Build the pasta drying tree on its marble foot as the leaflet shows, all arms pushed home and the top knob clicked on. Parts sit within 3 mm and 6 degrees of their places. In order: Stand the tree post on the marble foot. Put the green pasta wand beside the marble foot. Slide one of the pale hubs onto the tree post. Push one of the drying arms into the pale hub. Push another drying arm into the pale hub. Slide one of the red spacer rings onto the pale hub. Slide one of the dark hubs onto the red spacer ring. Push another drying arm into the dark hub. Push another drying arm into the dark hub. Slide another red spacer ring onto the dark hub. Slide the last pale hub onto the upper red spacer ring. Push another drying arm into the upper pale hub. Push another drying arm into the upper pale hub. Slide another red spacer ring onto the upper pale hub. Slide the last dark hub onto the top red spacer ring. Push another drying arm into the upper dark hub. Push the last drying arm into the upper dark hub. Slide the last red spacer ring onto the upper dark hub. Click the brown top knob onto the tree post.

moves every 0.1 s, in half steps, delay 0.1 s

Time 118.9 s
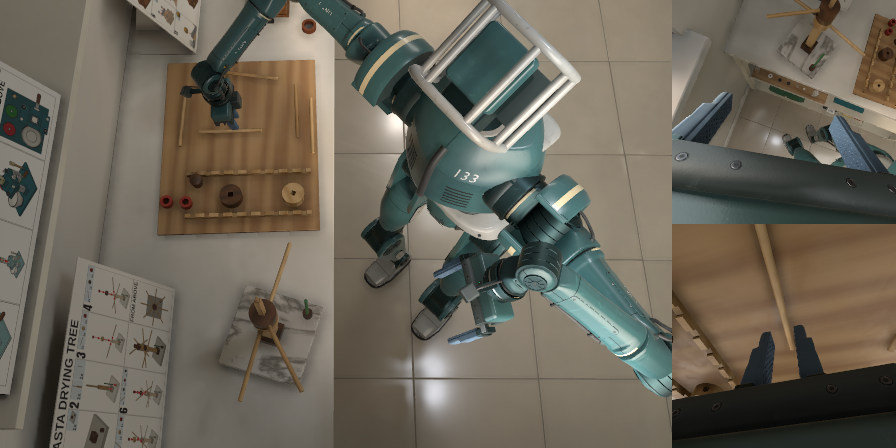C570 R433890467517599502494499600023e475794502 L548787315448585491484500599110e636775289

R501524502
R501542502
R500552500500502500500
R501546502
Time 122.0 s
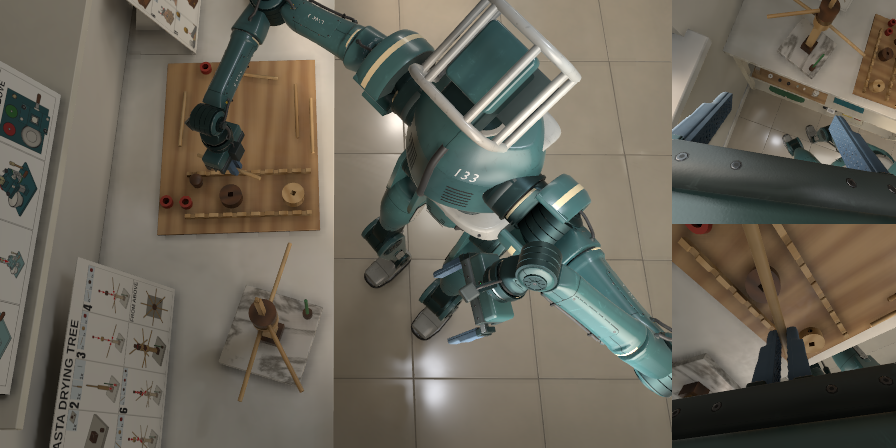C570 R440866415515599494543499590008e462798486 L548787315448585491484500599110e636775289

R515460376500534500500e457510418
R518462377499536498500e459504409
R516460378500536500500
R515458376500534500500
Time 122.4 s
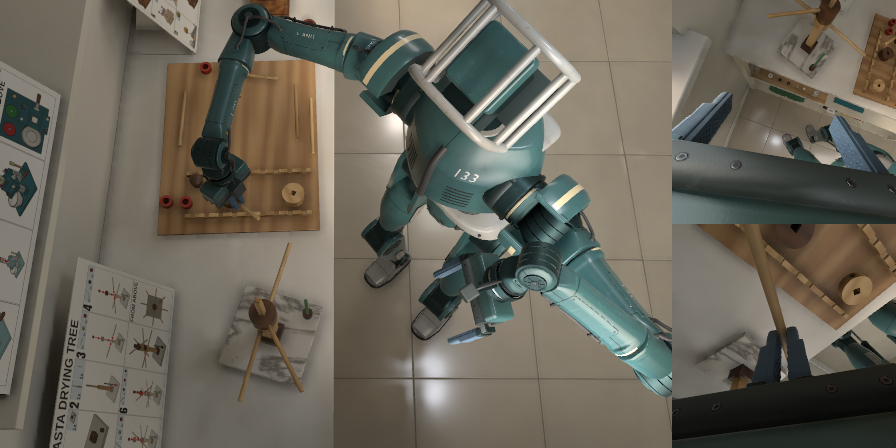C570 R443858389513599490564499577008e453799467 L548787315448585491484500599110e636775289

R517458376498534501500
R516460378498534501500
R513460382500534500500
R513464391500532500500
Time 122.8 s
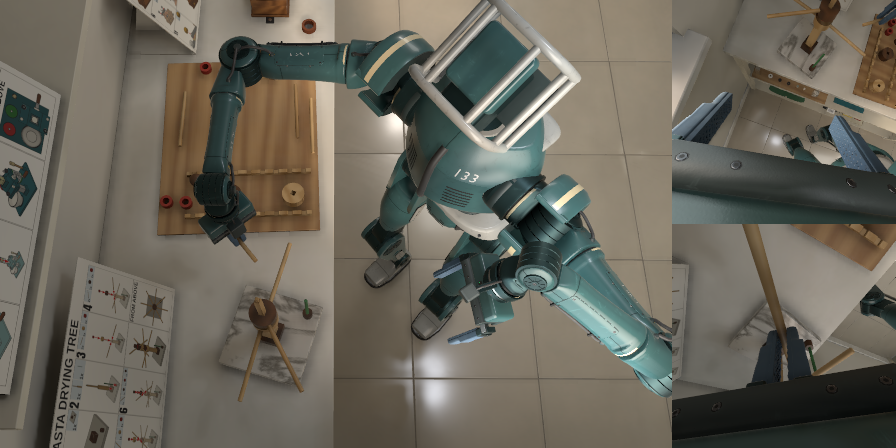C570 R446849363510599488581500559008e449797444 L548787315448585491484500599110e636775289

R512474419499522503500
R508482447499514503500
R501492478
R500498494499502498500
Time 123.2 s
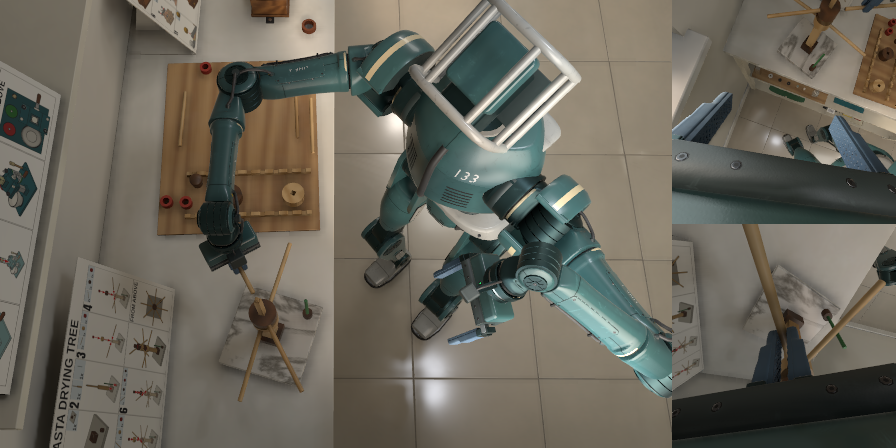C570 R448845350507599486587501549008e450795432 L548787315448585491484500599110e636775289

hold
R500500500500500500500
R502500499
R506500493
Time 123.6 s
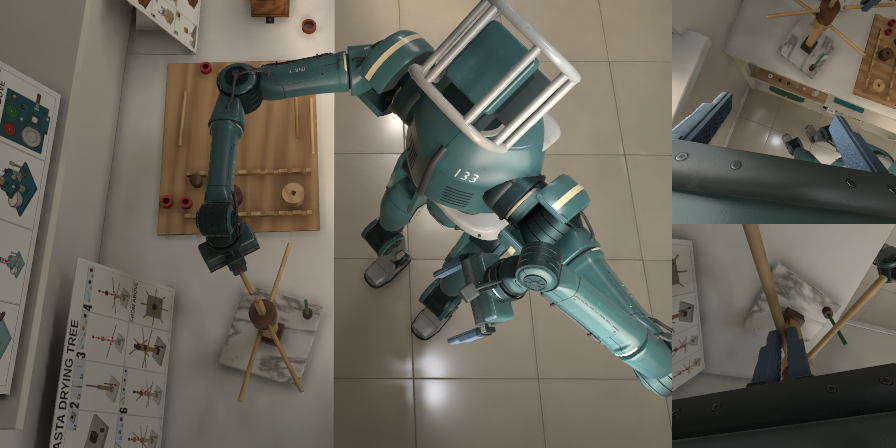C570 R448845350507599486587501548008e450796432 L548787315448585491484500599110e636775289

R508500488503502501500
R510502483
R513502479
R513500479
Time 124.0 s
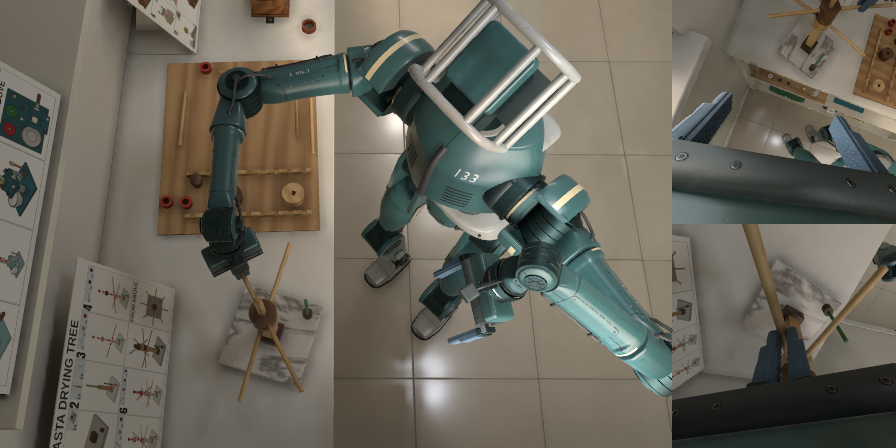C570 R450846347507599487588500548008e451795429 L548787315448585491484500599110e636775289

R508500484
hold
R501500497
R500500500
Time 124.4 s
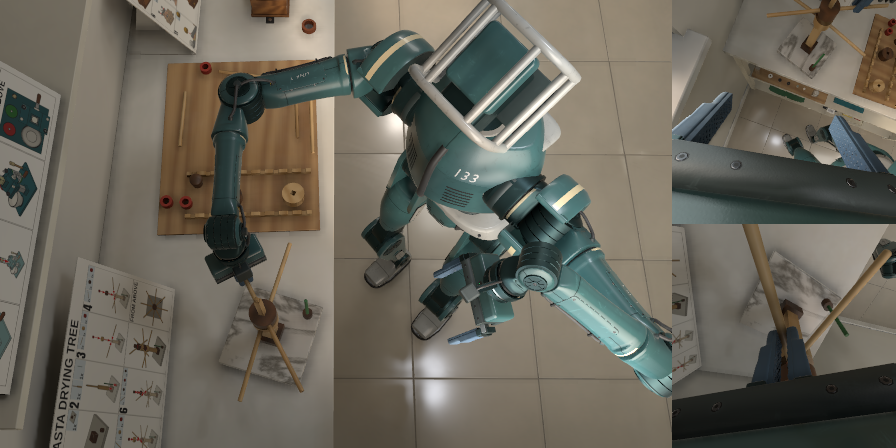C570 R451845344506599487588500548008e451795426 L548787315448585491484500599110e636775289

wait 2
R504500494
R506500489
R507500486
R507500486
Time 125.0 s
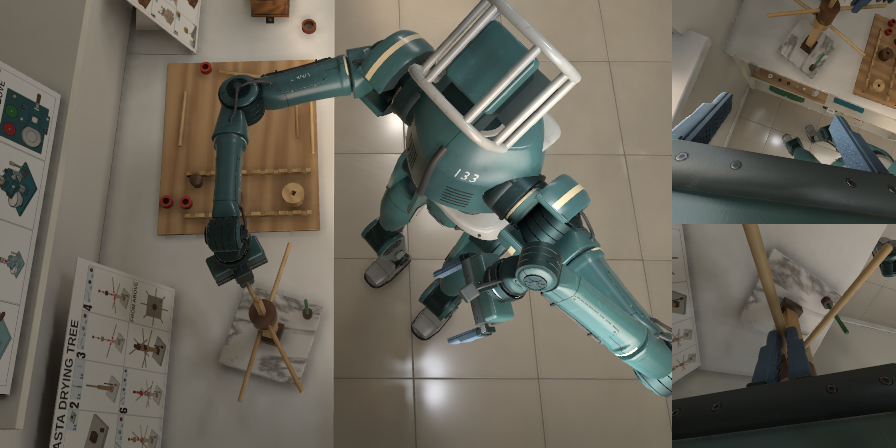C570 R452846342507599487588500548008e452795425 L548787315448585491484500599110e636775289

R505500491
hold
hold
R500500500500500500515
hold
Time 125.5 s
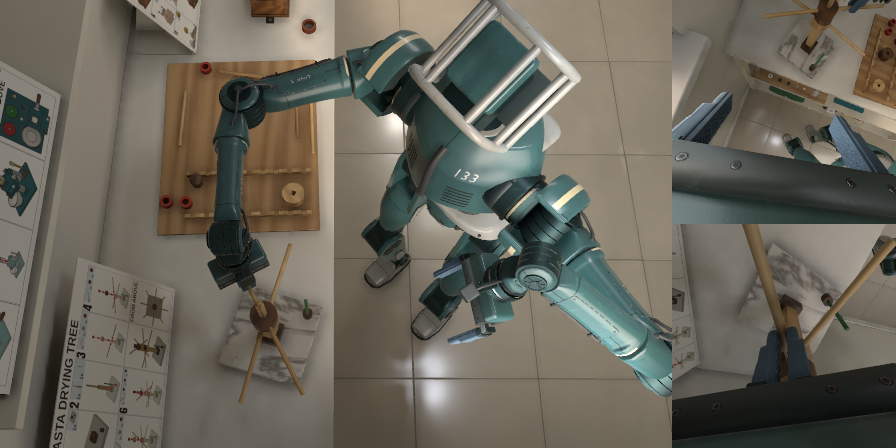C570 R453846341506599487588501548008e452795423 L548787315448585491484500599110e636775289

hold
hold
R500498500
R499484503
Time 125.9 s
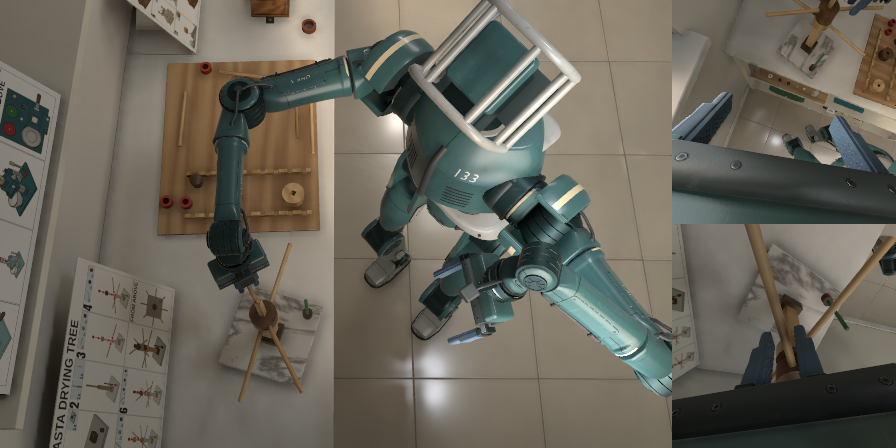C570 R453846341506599487588501548023e452795423 L548787315448585491484500599110e636775289

R496464506
R488444512501498502500
R473436518506496504522
R438456528515494509500
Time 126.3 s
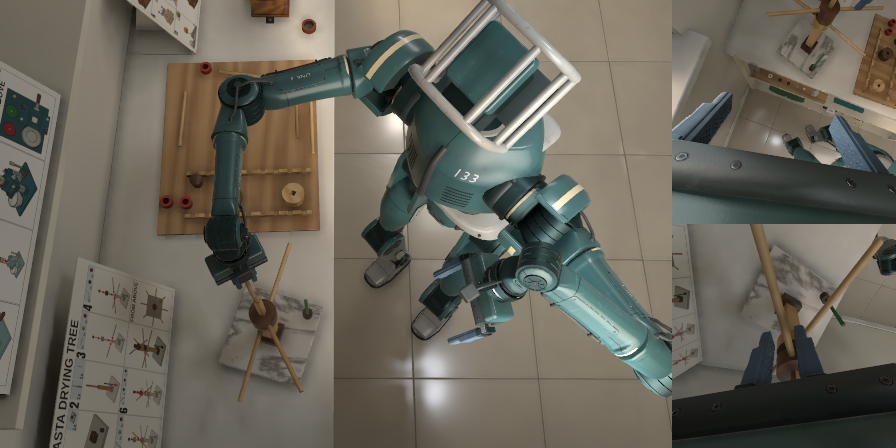C570 R451837343506599488587501548023e452790424 L548787315448585491484500599110e636775289

R405486538525492513500
R389516551531488517500
R386532563533486521500
R390546574532488524500
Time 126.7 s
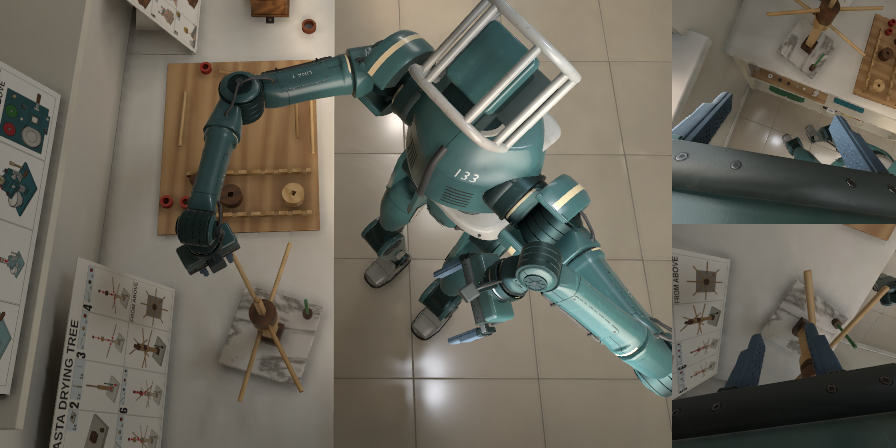C570 R431835352496600506584500555045e453787421 L548787315448585491484500599110e636775289

R399554579532488524500
R407564583532488525500
R415570586530488524500
R424574588528488525500
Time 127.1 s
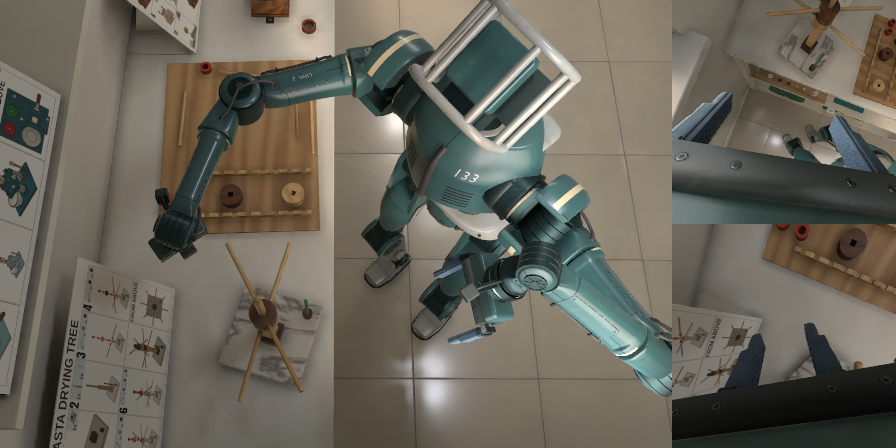C570 R411847369479594528579500562045e452791424 L548787315448585491484500599110e636775289

R435576588527488523500e493524529
R442582589525488524500
R449584591523490523500
R457586589522490521500
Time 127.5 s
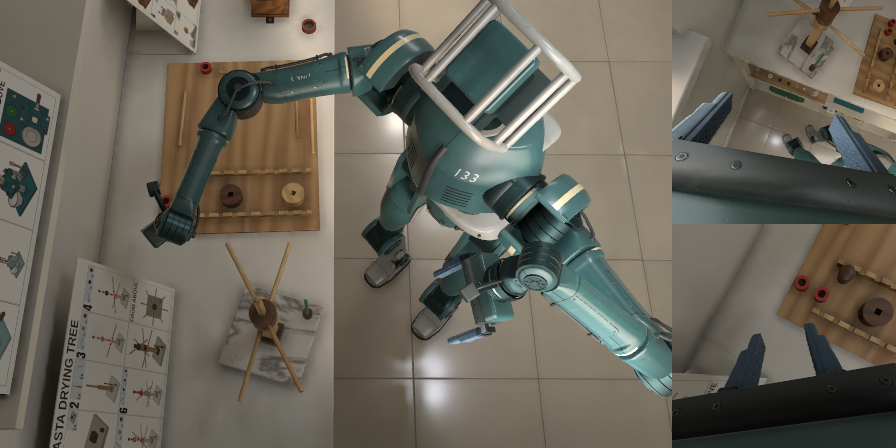C570 R398863388461582542573500568045e450797431 L548787315448585491484500599110e636775289

R462586590522490521500
R470584584519492520500
R477580579516492517500
R484558559510494513500
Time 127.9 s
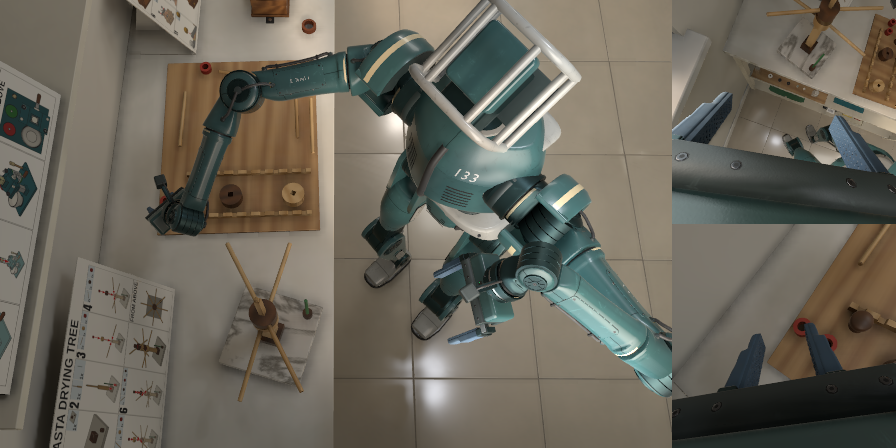C570 R391881407447568551568499573045e451806437 L548787315448585491484500599110e636775289

R490538539506496508500
R496518517
R500506506
R500500500
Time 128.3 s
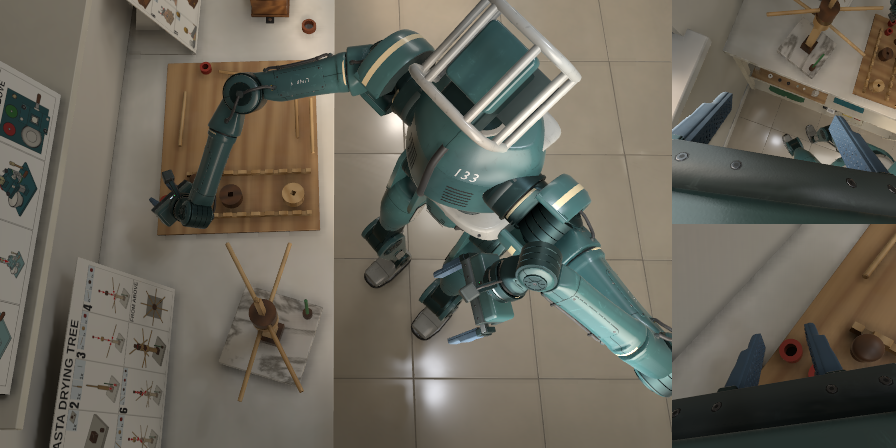C570 R389888414442563552566499575045e451809438 L548787315448585491484500599110e636775289

hold
hold
R500510500
R500524500501500502500
R498542501
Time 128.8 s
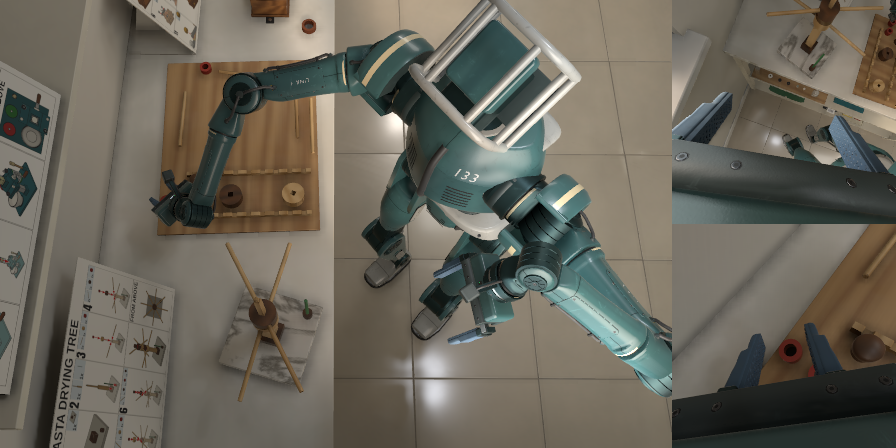C570 R389889414442563552566499575045e452810437 L548787315448585491484500599110e636775289

R498552501
R500546500
R502532499500500500500
R500516500
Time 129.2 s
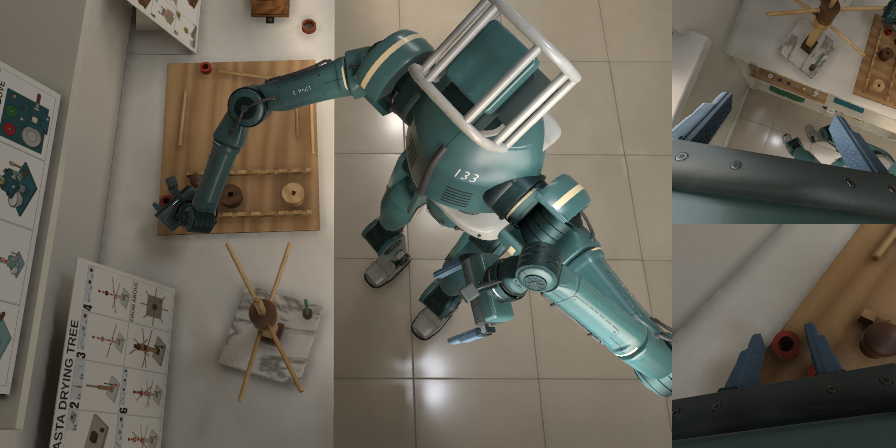C570 R389898414442563552566499575045e454817433 L548787315448585491484500599110e636775289

hold
hold
R500498500500500500460
R500498500500500500460
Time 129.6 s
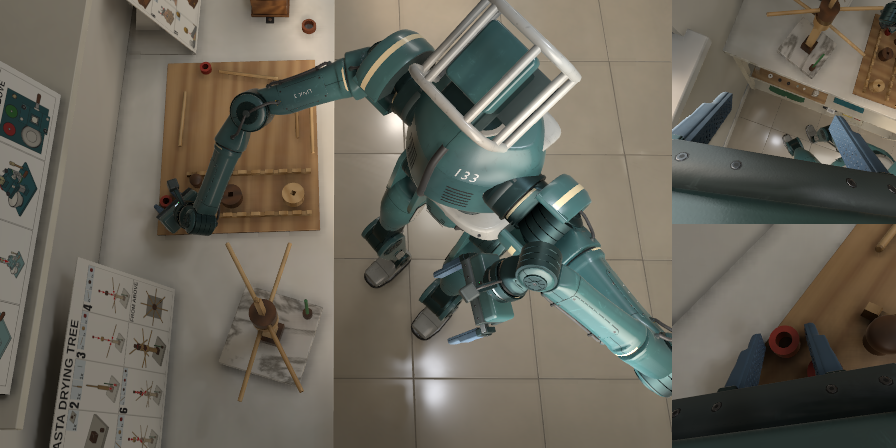C570 R389900414442563552566499575045e454817433 L548787315448585491484500599110e636775289

R500500500500500500460
hold
hold
hold
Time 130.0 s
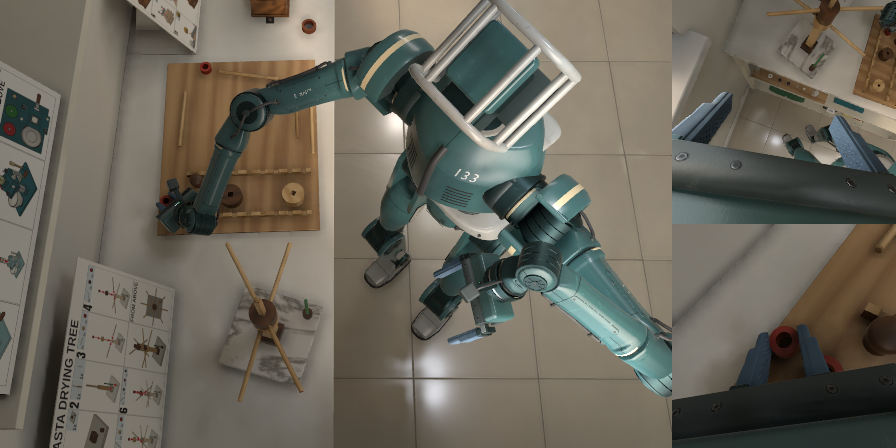C570 R389900414442563552566499575030e454817433 L548787315448585491484500599110e636775289

R500484500
R500462500
R500428500e480444526
R505404496500498500500e479432537
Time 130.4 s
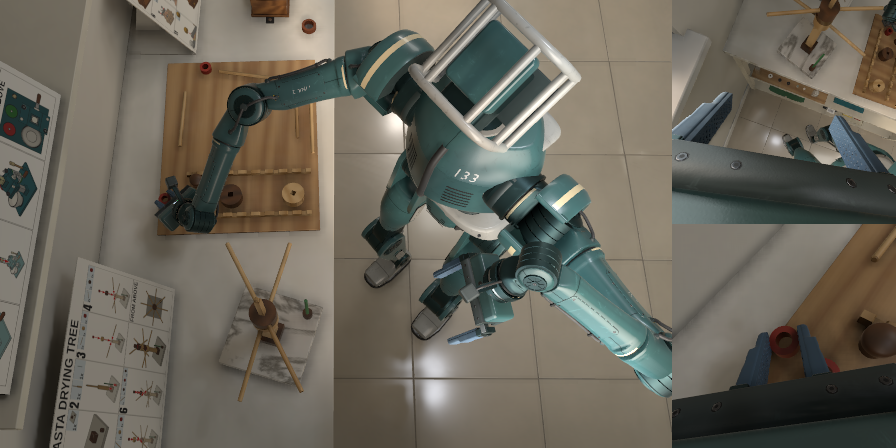C570 R389892414442563552566500575030e452811436 L548787315448585491484500599110e636775289

R517388478500488500500
R531386461502476499500
R540388446502468499500
R545396438500466500500
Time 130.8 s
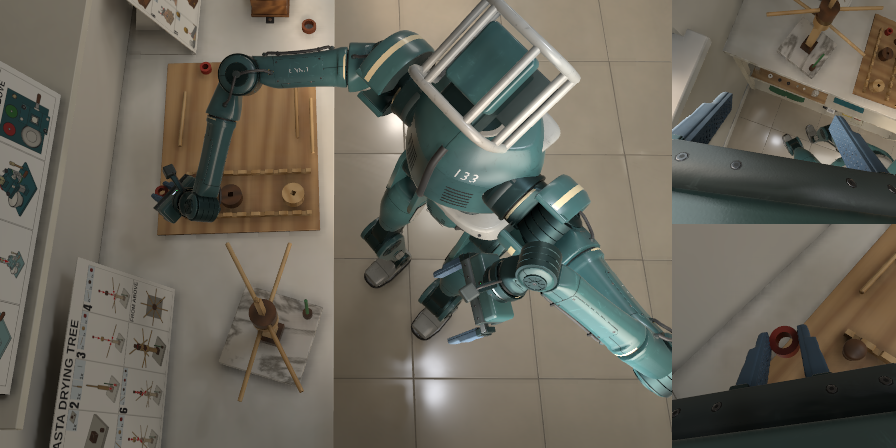C570 R394869407435563543554499584030e449797446 L548787315448585491484500599110e636775289

R550402433500464500500
R553402430500460500500e502446514
R554404427500458500500e503446507
R556408427500458500500
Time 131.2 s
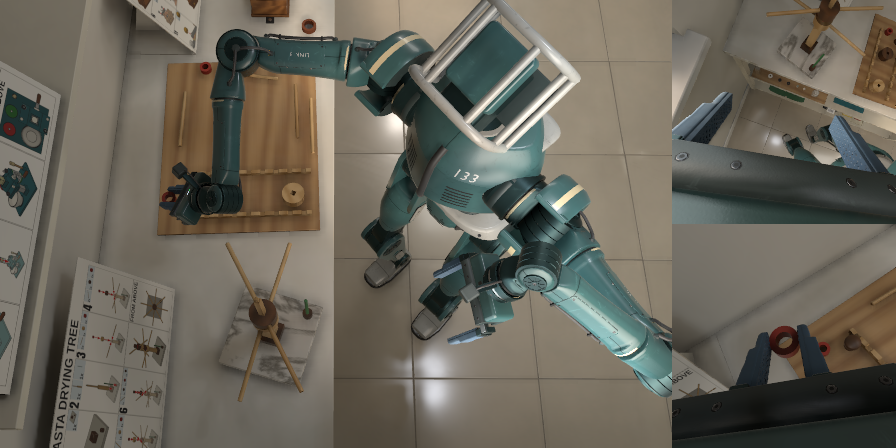C570 R405848392426563523529500596030e450786449 L548787315448585491484500599110e636775289

R559414423500456500500
R563414417500454500500
R565418416500454500500
R567422416500452500500e508458484
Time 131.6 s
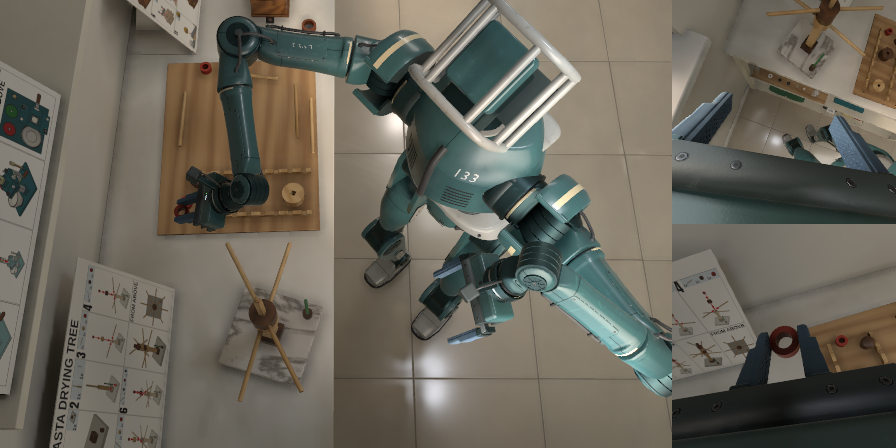C570 R418830375422563498497499600030e451778449 L548787315448585491484500599110e636775289

R571426410500450500500e509458479
R574432408500450500500e509464475
R578438407500448500500e508470473
R580444406500446500500e509472470
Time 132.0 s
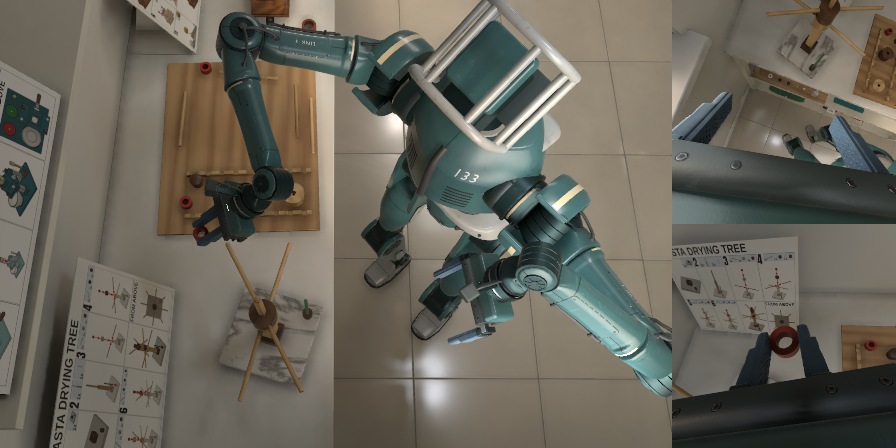C570 R433816355428563470461499592030e452770443 L548787315448585491484500599110e636775289

R583452402500444500500e508478466
R586462399500442500500e508484462
R585472402500442500500e507490460
R579482410499448498500e507496460
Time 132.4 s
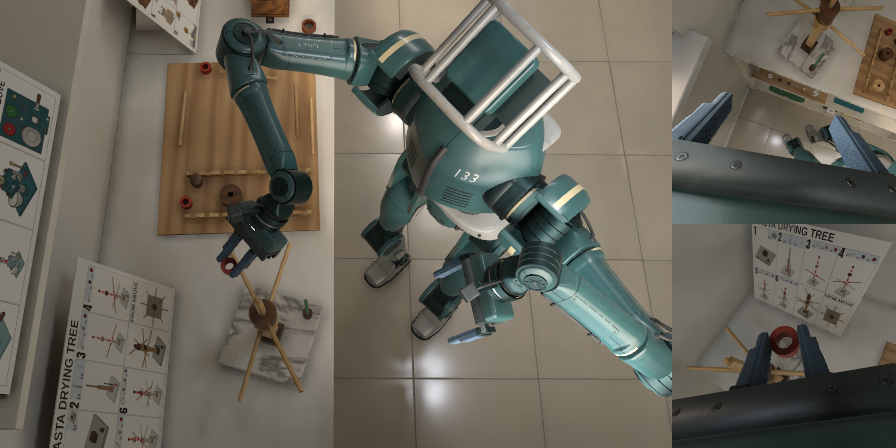C570 R451807334446564445427498569030e454766435 L548787315448585491484500599110e636775289

R563492432497460499500e506500467
R541498457497474499500
R517500480500486500500
hold
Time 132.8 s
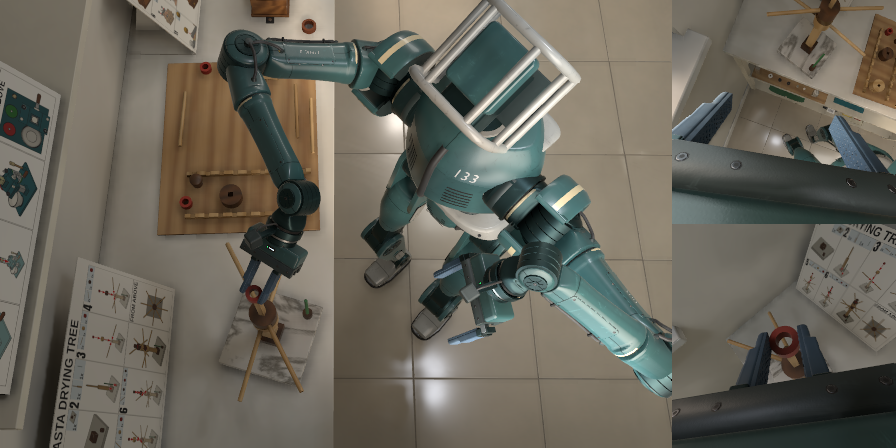C570 R460806324459564434414499552030e455766430 L548787315448585491484500599110e636775289

hold
hold
R501510502
R501518502
R499524503
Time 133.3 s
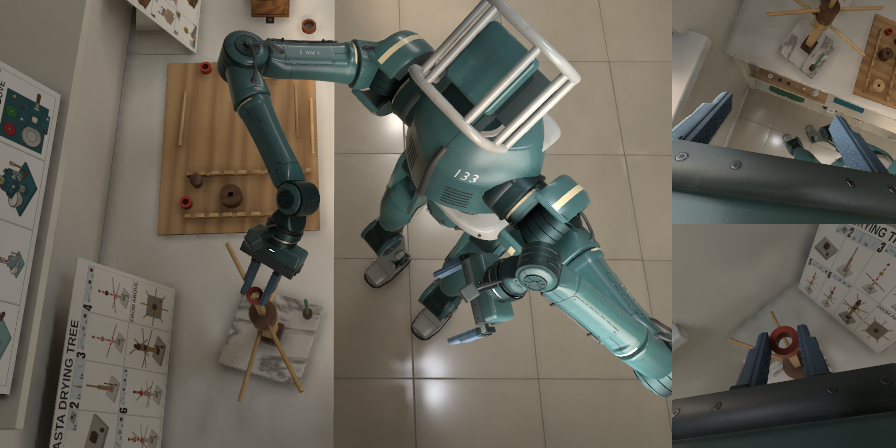C570 R460807324459564434414499552030e455767430 L548787315448585491484500599110e636775289

R498524501499500498500
R500526500
R500526500
R500524500
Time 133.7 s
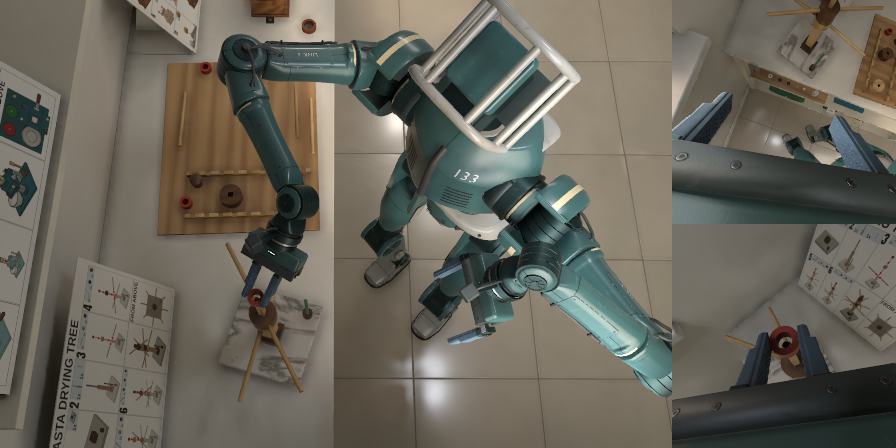C570 R460812324460564434414499552030e454770430 L548787315448585491484500599110e636775289

R500518500
R501512502
hold
R500500500
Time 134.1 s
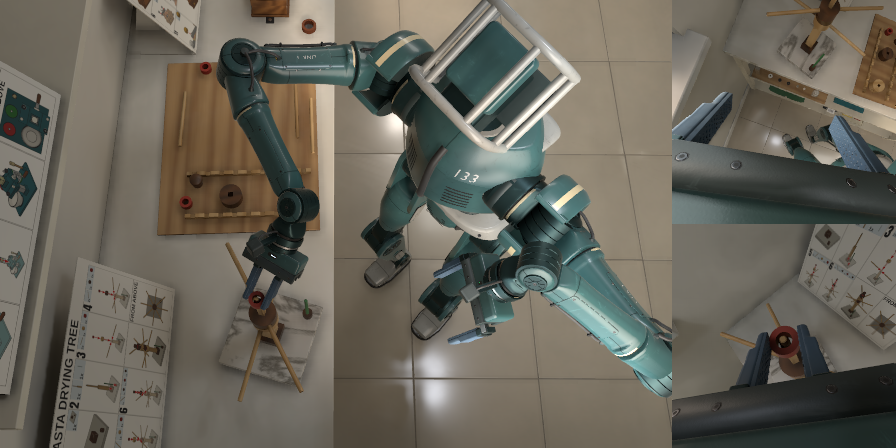C570 R460816324460564434414499551030e453771430 L548787315448585491484500599110e636775289

hold
R500502500
R500514500
R500532500
R500558500e496522491
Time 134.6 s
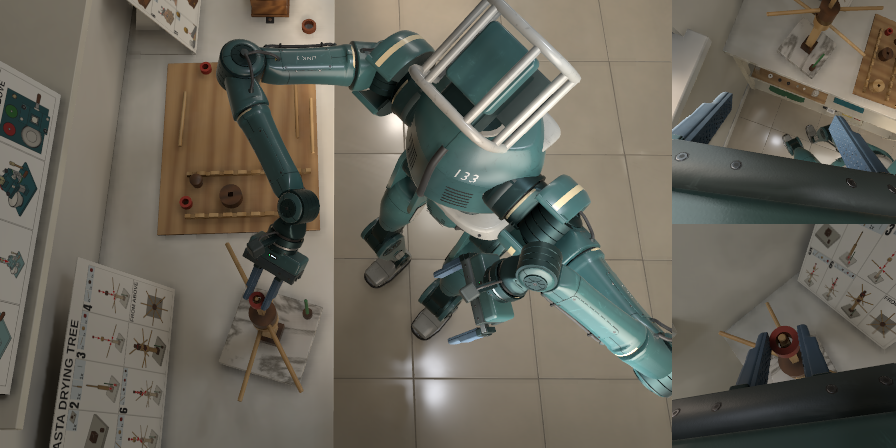C570 R460818324460564434414499552030e453772430 L548787315448585491484500599110e636775289

R500578500
R500582500
R500576500
R500556500
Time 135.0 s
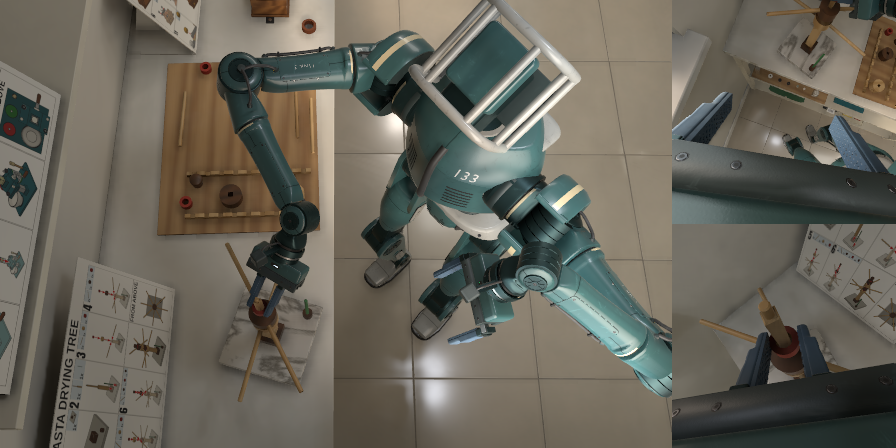C570 R460835324460564434414499551030e452781427 L548787315448585491484500599110e636775289

R500534500
R500516500
R500506500500500500515
hold
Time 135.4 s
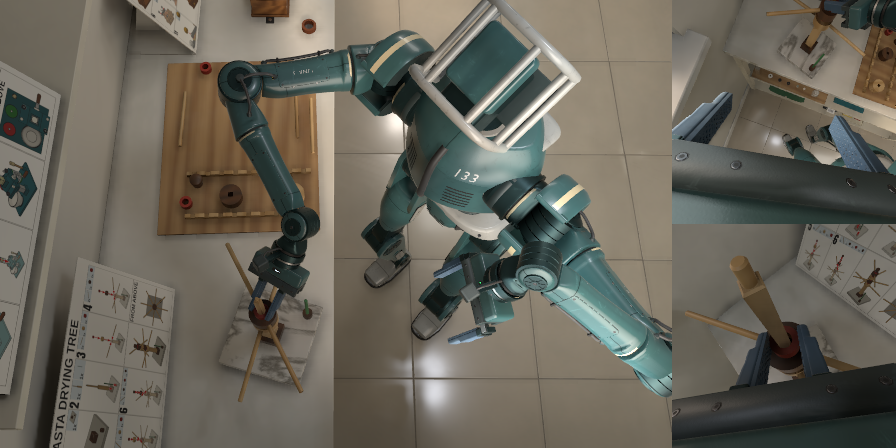C570 R460839324460563434414499551033e452785427 L548787315448585491484500599110e636775289

hold
hold
hold
hold
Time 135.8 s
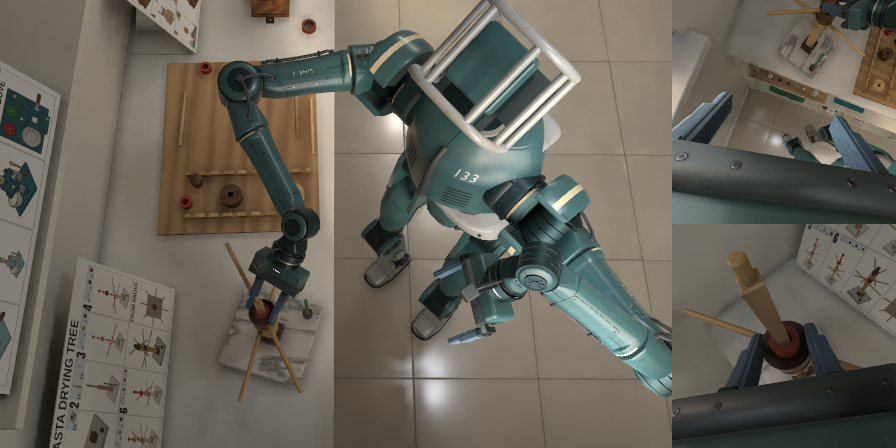C570 R460840324460564434414499551045e452785427 L548787315448585491484500599110e636775289

R505488513e499486509
R517474530e500474520
R529448553
R536430570500498500521
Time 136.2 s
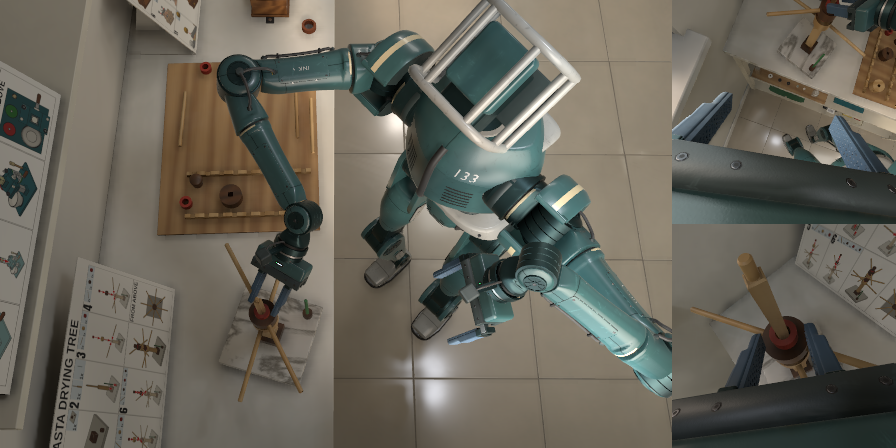C570 R464834330460564434414499551045e451780431 L548787315448585491484500599110e636775289

R514410570500492500500
R485406563500484500500
R460412569502470499500e512472638
R452432583502456499500e526488656
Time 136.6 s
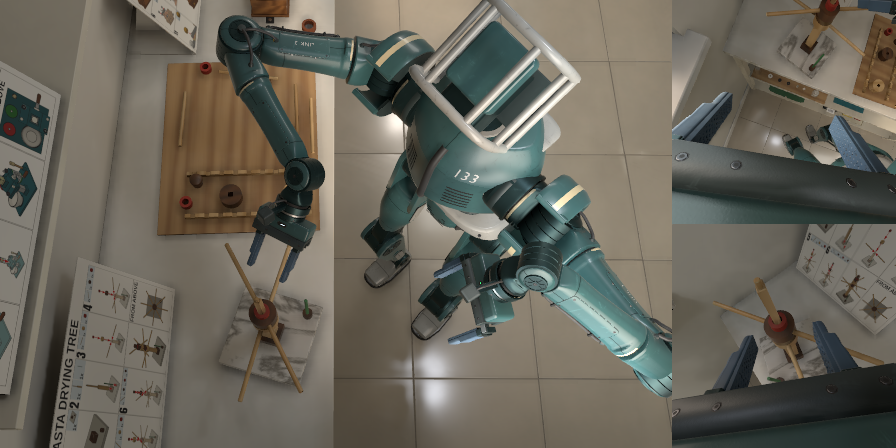C570 R462816345468564430409499541066e452773453 L548787315448585491484500599110e636775289

R465470586500452500500e531518647
R481510584497454499500e533546621
R494538583500454500500
R500558587500454500500
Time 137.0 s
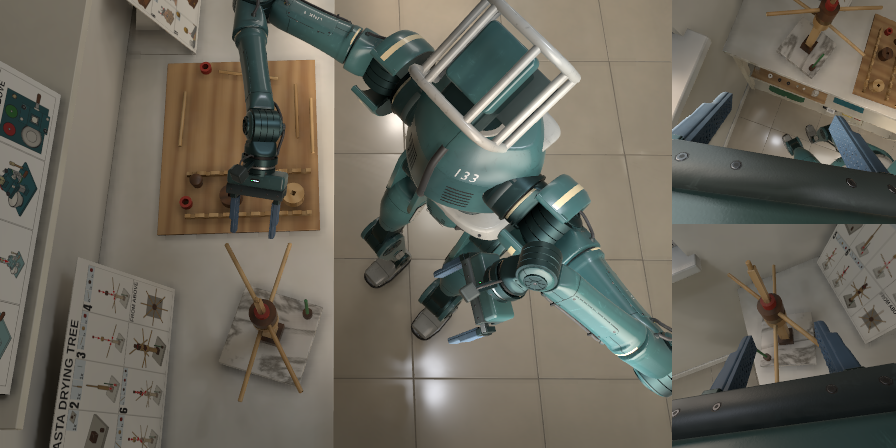C570 R457815363493564424400500509066e460780480 L548787315448585491484500599110e636775289

R507576590500452500500
R514592590498452501500
R519602587501454502500
R521606582501456502500
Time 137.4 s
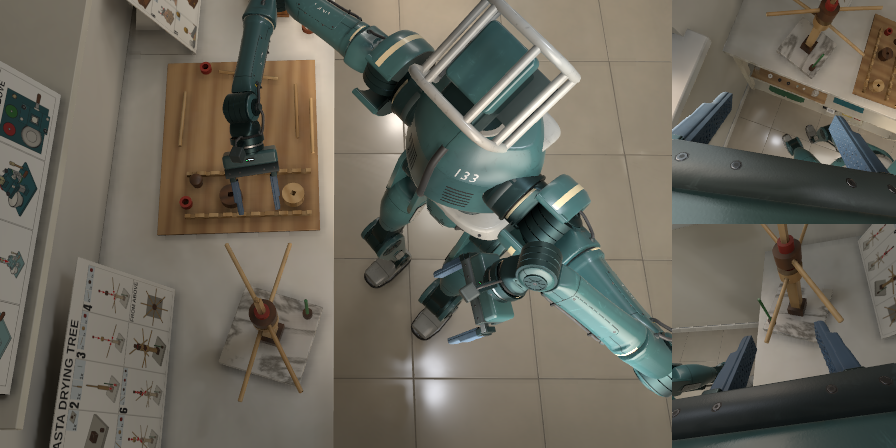C570 R460834382518564426403500476066e469791495 L548787315448585491484500599110e636775289

R523612581500458500500
R524614579500460500500
R525616576501462502500
R526616572501464502500
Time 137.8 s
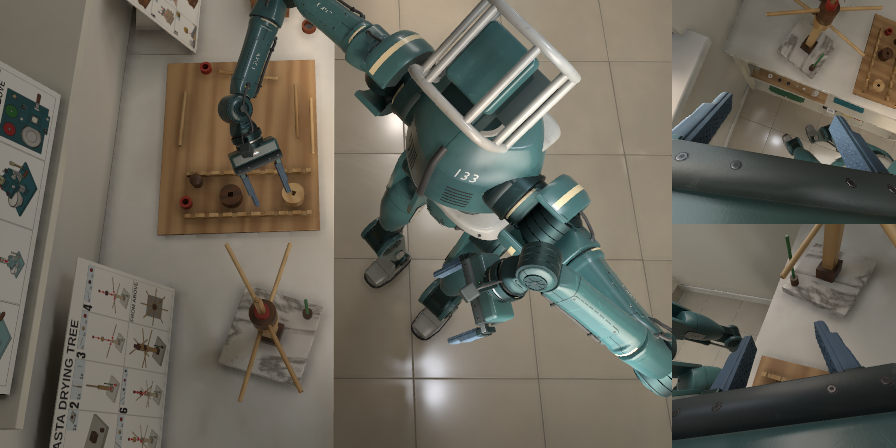C570 R465858399539564434414501449066e472794499 L548787315448585491484500599110e636775289

R527618569501466502500
R528614566501468502500
R526606561501470502500
R519580546499476503500
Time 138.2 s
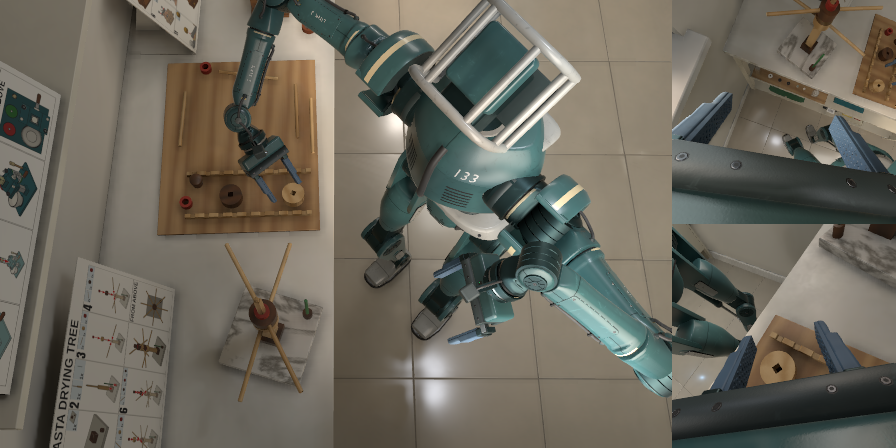C570 R471881413553565445428501431066e468797494 L548787315448585491484500599110e636775289

R512554530501484502500
R505524513
hold
R500502500
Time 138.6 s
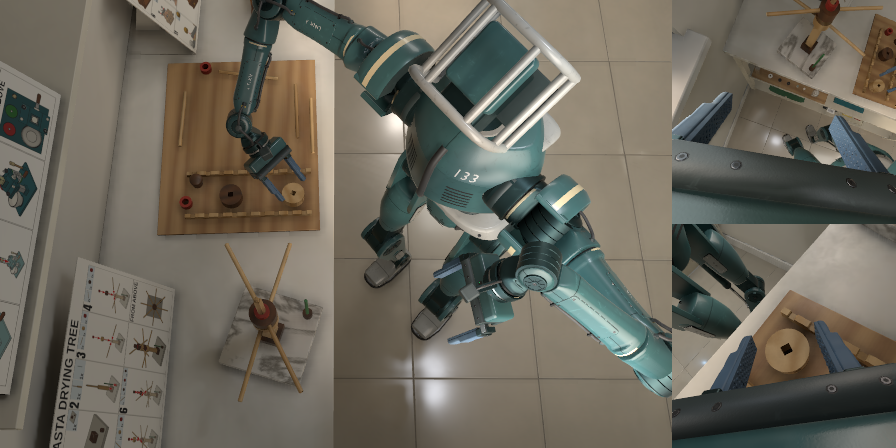C570 R473888417557565449433500426066e466799492 L548787315448585491484500599110e636775289

R500500500500500500500
hold
R500502500
R501510502
R503522503
R503540501
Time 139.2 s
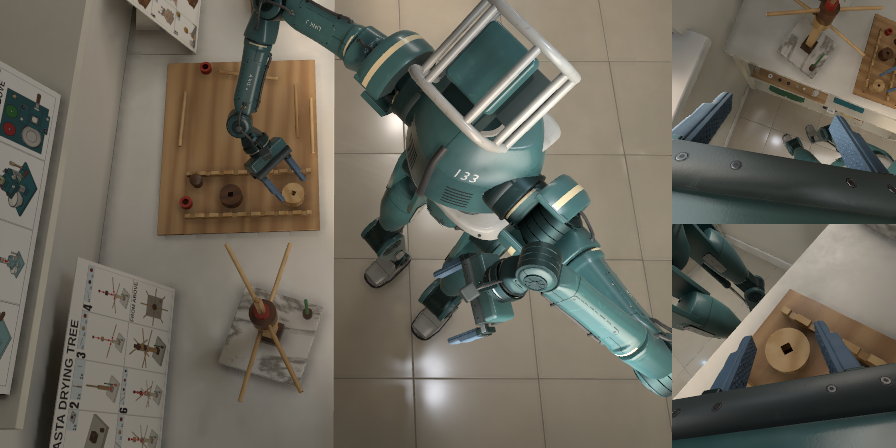C570 R473889417557565449433500426066e466799491 L548787315448585491484500599110e636775289

R502552499
R500546500
R500532500
R498516501
